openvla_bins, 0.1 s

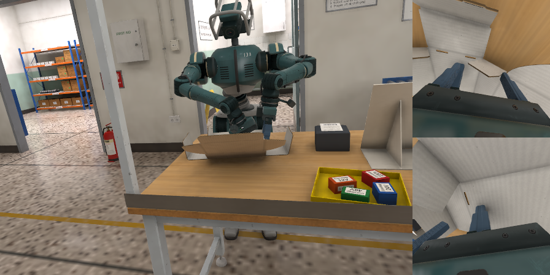R 202 44 1186, 53 83 18, -84 48 26, 0. L 231 -5 1107, -6 96 28, -14 27 -95, 92. Base. Camera 414, -11 -95 -28

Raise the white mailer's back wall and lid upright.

128 128 128 128 128 128 0 128 125 131 128 128 128 188 128 128 128
